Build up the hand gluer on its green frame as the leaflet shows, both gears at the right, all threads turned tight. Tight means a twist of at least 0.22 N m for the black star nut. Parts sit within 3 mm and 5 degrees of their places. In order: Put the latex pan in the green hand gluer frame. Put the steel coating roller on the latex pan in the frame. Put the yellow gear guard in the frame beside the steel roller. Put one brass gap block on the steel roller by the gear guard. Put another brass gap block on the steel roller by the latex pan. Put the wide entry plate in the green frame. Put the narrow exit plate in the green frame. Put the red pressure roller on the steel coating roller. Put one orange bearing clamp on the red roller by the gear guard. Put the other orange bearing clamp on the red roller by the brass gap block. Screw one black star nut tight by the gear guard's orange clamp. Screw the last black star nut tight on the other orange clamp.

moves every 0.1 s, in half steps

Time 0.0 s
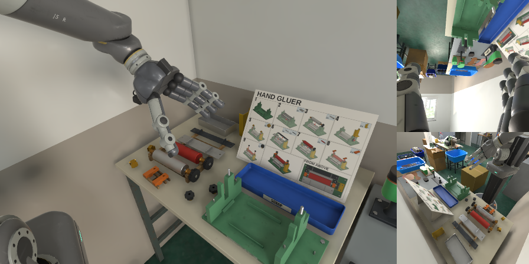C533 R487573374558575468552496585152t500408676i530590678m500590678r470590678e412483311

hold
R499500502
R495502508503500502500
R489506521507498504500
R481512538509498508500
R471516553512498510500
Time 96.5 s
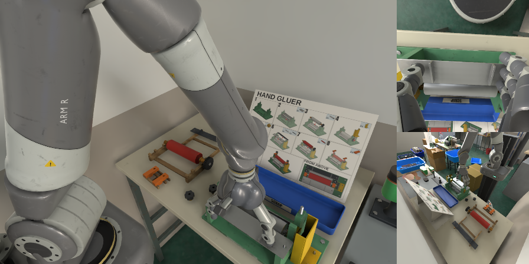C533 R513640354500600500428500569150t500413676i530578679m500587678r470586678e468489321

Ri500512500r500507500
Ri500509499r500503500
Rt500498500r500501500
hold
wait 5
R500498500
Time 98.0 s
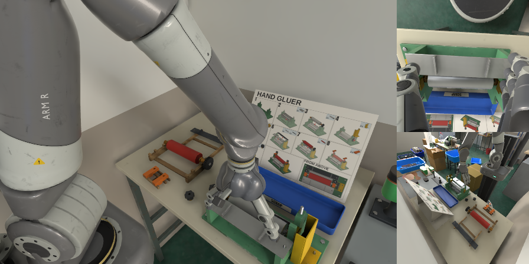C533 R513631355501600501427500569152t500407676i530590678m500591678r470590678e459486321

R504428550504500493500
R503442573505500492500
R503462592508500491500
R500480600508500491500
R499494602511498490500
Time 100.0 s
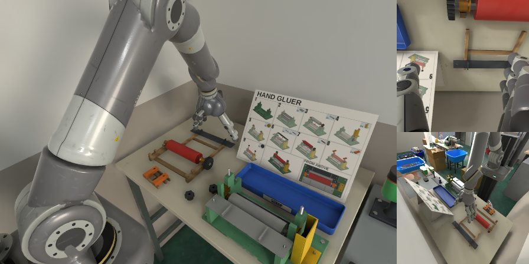C533 R503631459509598517426495567152t500407676i530590678m500590678r470590678e478509367

R474530597484500511500
R477534592485500509500
R480534584486500508500
R481534566490500505500
R487534546493498503500
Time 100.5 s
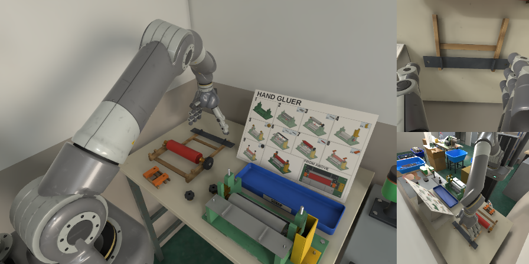C533 R496641482500600502426499567152t500407676i530590678m500591678r470590678e477533391

R493528529497498501500
R496522517
R498512506500500500500
hold
hold
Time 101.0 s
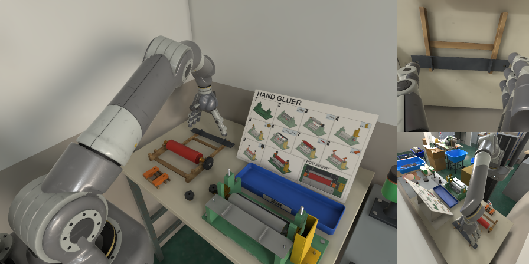C533 R495646487500600500425500567152t500407676i530590678m500591678r470590678e476541396

R501500498
R501508498
R501516498
R501530498
R503540499
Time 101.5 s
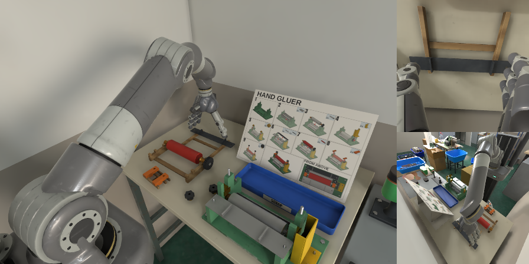C533 R495649486500600500425500567152t500407676i530590678m500591678r470590678e477542397

R501542498
R500536500
R500528500
R500518500
R500508500
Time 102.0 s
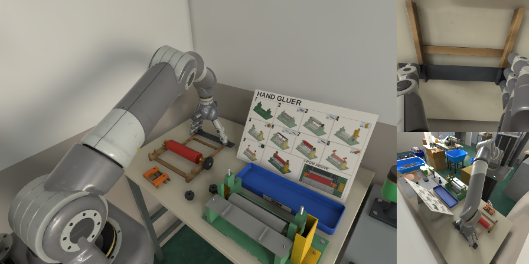C533 R496658486500600500426500567152t500407676i530590678m500591678r470591678e477547399

hold
hold
Rt500505500i500496499m500495500r500495500
Rt500511501i500492500m500492501r500491501
Rt500508503i500497501m500496501r500496501
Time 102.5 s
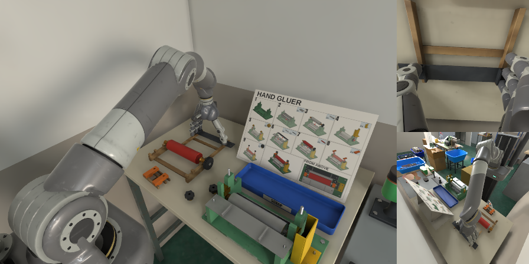C533 R496658486500600500425500567151t500412676i530584678m500586678r470586678e477547399

Rt500513504i500495502m500493502r500494502
Rt500518506i500493503m500490503r500491503
R500494500i500493502r500490503
R500482500502502501500t500517504i500495501m500489503r500489503
R500460500503510499500e504472483
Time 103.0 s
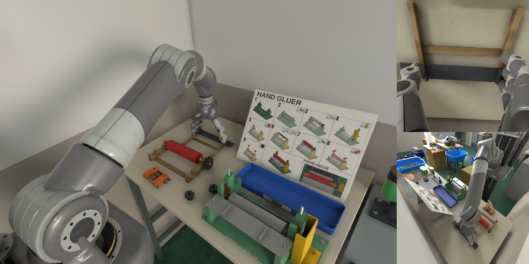C533 R496656486500600500426500568148t500415677i530577681m500586678r470586678e477546398

R501436498506522499500t500515503
R501414498510536499500
R502404494514548497500
R502398485517554496500
R506400475519556500500
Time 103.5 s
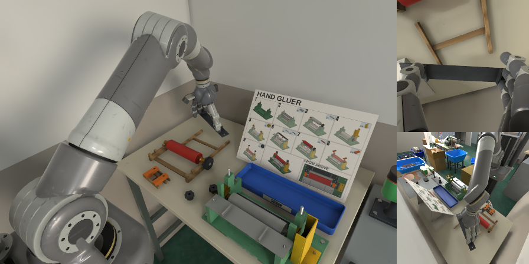C533 R496632484505599512460491591148t500415677i530576681m500586678r470586678e475527389

R513408465521556501500
R518418452521558501500
R522432440521558504500
R528448430520558506500
R532466423516556508500
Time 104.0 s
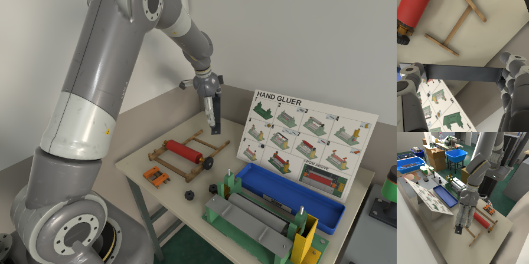C533 R502613469513595527514471595148t500415677i530576681m500586678r470586678e467504369

R534482417515558510500
R532496416512558510500
R535504416511558512500
R536512418509558513500
R536518418508560514500
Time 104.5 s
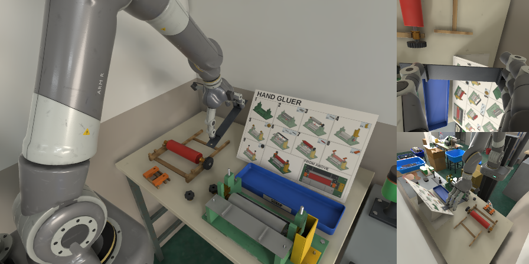C533 R512614446519594530565466567148t500414677i530576681m500586678r470586678e461494355

R532520421505560515500
R533520419502558515500t500514504m500487503r500488503
R533518422499558516500
R534520420497558519500
R534520420495558518500
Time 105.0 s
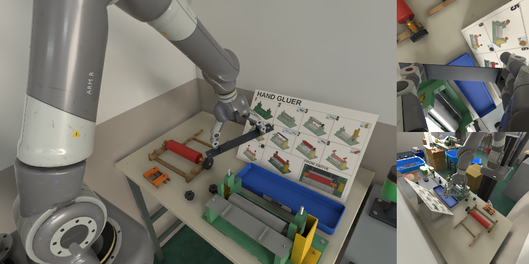C533 R520619426518596522594477524148t500413677i530576681m500585678r470585678e460492351

R536522418494558517500
R536520418491558518500
R538520418491558518500
R539522416492556516500
R539524413490556515500e533512497
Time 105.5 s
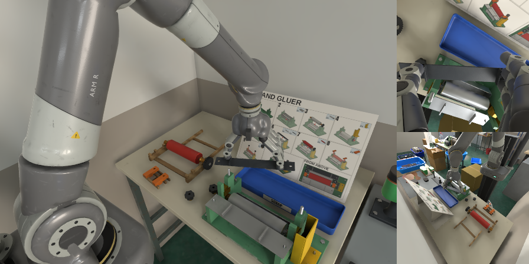C533 R531626401508599506594495465148t500413677i530576681m500585678r470585678e465494351

R537524412491556513500e535514497
R538524415492552512500e532514499
R531526429495540508500e528514501
R524526447495530504500e522512502
R514524471497516501500e516510505
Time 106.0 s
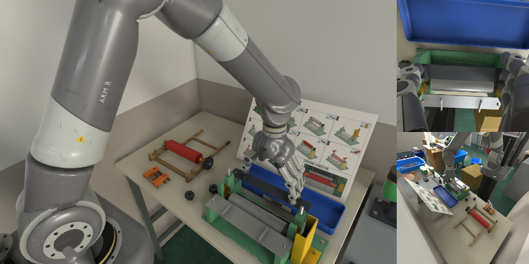C533 R540634382500600499573499431148t500413677i530576681m500585678r470585678e473497350

R504518490e510508506
R497510501
hold
R500498500500500500500
hold
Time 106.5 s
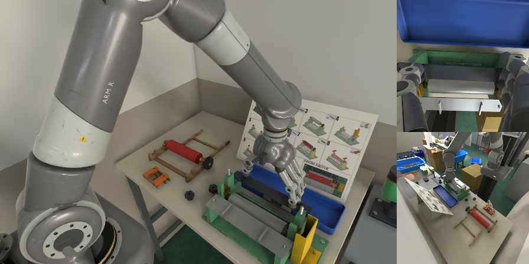C533 R540636381500600499572499431148t500413677i530576681m500585678r470585678e475498351

hold
R498502499499500502500
R497506498500500504500
R498508496500500504500
R498508496498500503500
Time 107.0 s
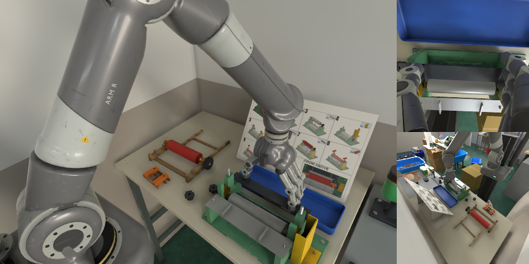C533 R539637381498600499572501431148t500413677i530576681m500585678r470585678e476499351

R497508498
R497510498499500502500
R498510499
R500510500
R500510500
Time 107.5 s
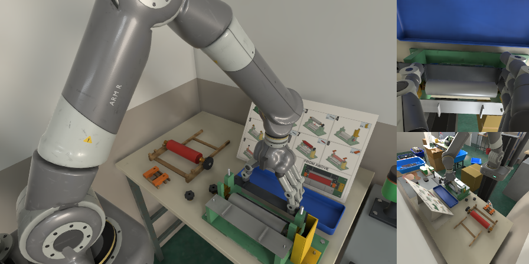C533 R539641380497600498572501431148t500413677i530576681m500585678r470585678e478501353

R498510499
R500508500
R500506500
hold
Rt500516504i500498500m500487504r500488503
hold
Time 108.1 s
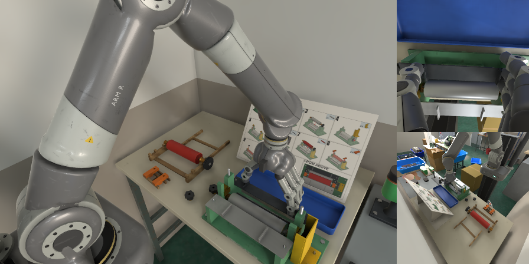C533 R539642380497600498572501431148t500413677i530575681m500585678r470585678e479502353

R500498500
hold
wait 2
R500500500t500513503m500488503r500490503
Rt500505501m500495501r500496501
R498502499t500499500m500501500r500501500
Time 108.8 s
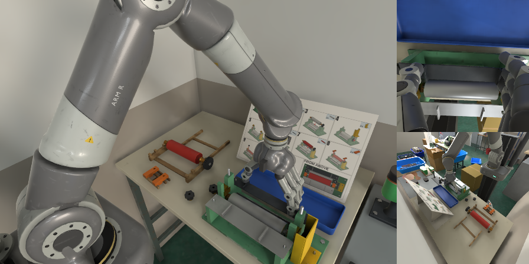C533 R539642380497600498572500431149t500413676i530574681m500585678r470585678e479502353

Rt500498500i500502500m500502500r500502500
Rt500497500i500504500m500503500r500503500
Rt500497500i500505500m500503500r500503500
Rt500497500
Rm500502501
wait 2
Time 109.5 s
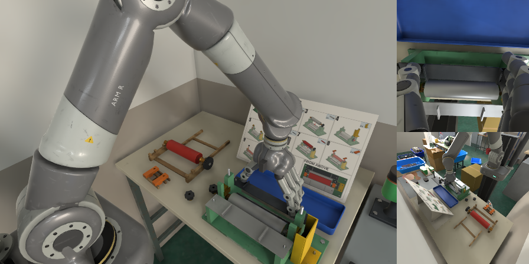C533 R539642380497600498572501431152t500408676i530580681m500591678r470590678e479502353

hold
Rm500499500
R500500500
R500498500
R500494500m500499500
R502484501
R502476501i500504500
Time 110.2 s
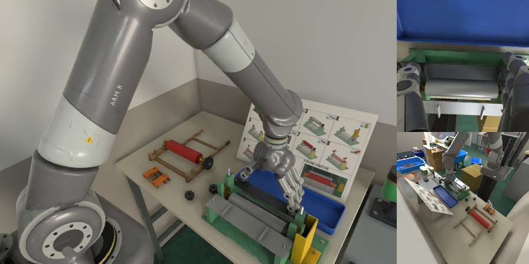C533 R539641380497600498572501431152t500407676i530580681m500590679r470590678e478501353

R500478500i500507498
R500484500i500508498m500501500
R500492500i500506498
Ri500504499
hold
Ri500502499
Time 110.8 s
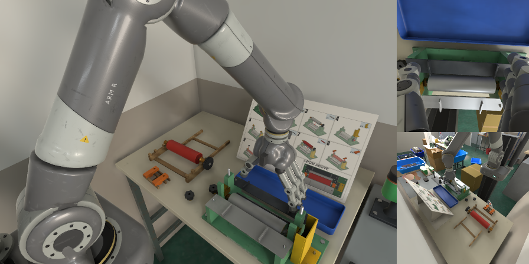C533 R539637380497600498572501431152t500408676i530590679m500591678r470590678e476499352

Rt500502500i500498499m500497500r500497500
R498494503t500511500i500490500m500489500r500489500
R492486509t500511500i500489500m500489500r500488500
R477482521t500510499i500489499m500490499r500489499
R463482536t500508499i500490499m500491499r500489500
R448486552t500507500i500489500m500490500r500488500
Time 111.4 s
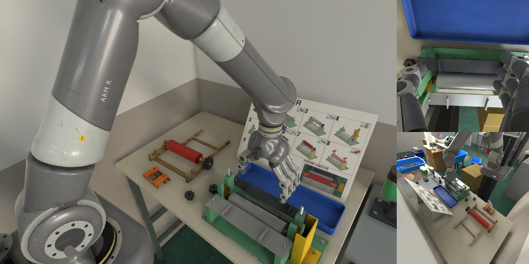C533 R534633385497600498572501431131t500421676i530574678m500575678r470574678e472497352

R435492565t500506500i500488500m500489500r500488500
R427496570504492498500t500507500i500488500m500489500r500488500
R423498572510480492500t500508500i500488500m500489500r500488500
R425500569515466484500t500508500i500488500m500489500r500488500
R428504565520456477500t500509499i500488500m500489500r500488500
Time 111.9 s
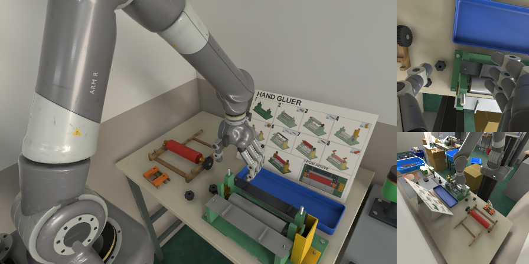C533 R517632402502600503579500439107t500430676i530559678m500561678r470557678e461493354

R429504564521448475500t500510499i500488500m500489500r500488500
R430504562521446475500t500510500i500490500m500488500r500495500
R431504563517444477500t500511500i500495500m500495500r500495500
R432506566509440482500t500511500i500496500m500495500r500496500
R433506569501440487500t500511500m500496500
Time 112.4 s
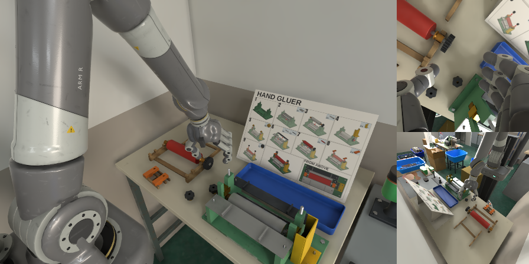C533 R496634422517595525598485490078t500445676i530544678m500546678r470544678e452490353

R433508569496440488500t500501500i500499500m500499500r500499500
R432508570490440489500t500508499i500495499m500494499r500495499
R430510569486440489500t500505500i500499500m500499500r500499500
R430514572484442488500m500499500e491522551
R433518571484446485500t500505500i500499500m500498500r500499500e485526557
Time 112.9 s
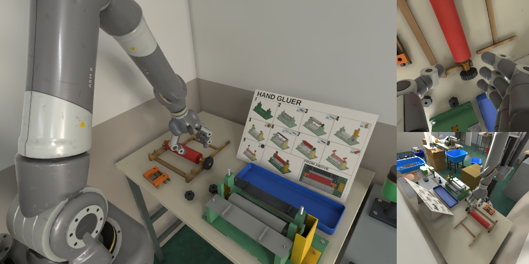C533 R477637442513596524585477547065t500454676i530541678m500542678r470541678e450495364

R443522563486456484500t500502500i500501500m500501500r500501500e476528556
R454524549492466486500m500501500e473526549
R472522532495478490500m500501500e482520536
R489520517497486493500
R497514508
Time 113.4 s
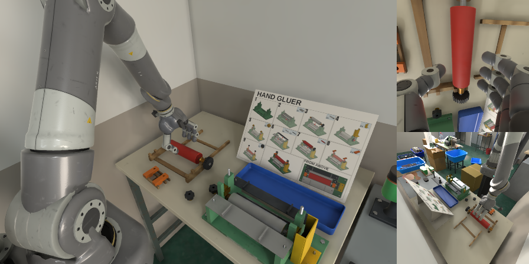C533 R467643453518596519565474572063t500455676i530542678m500542678r470542678e445501376

R499504502501498498500
hold
hold
R502508501
R503516502502500501500
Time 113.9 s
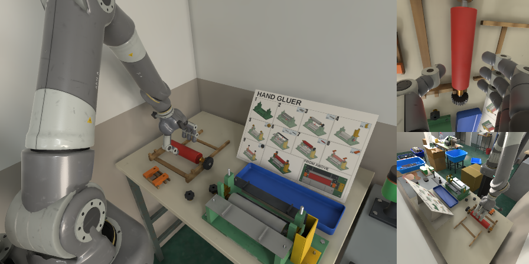C533 R467644454518596520564473572063t500455676i530542678m500542678r470542678e444502377

R506530502
R511540502
R508542505500498500500
R506536506
R503526502
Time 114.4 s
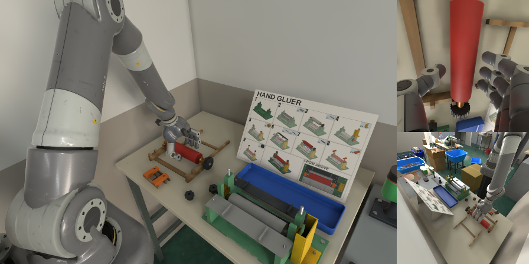C533 R468654455518596520563473573063t500455676i530542678m500542678r470542678e446507383

R502516501
R502508501
hold
R500500500
hold
Rt500504500i500496500m500496500r500496500
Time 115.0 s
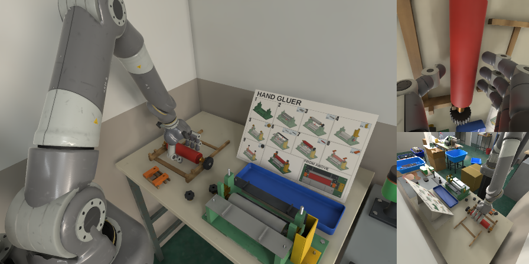C533 R469656455518596521563473573063t500455676i530542678m500542678r470542678e445509385

Rt500505500i500495500m500495500r500495500
Rt500505500m500495500
Rt500505500i500495500m500495500r500495500
Rt500505500i500495500m500495500r500495500
Rt500505500i500495500m500495500r500495500
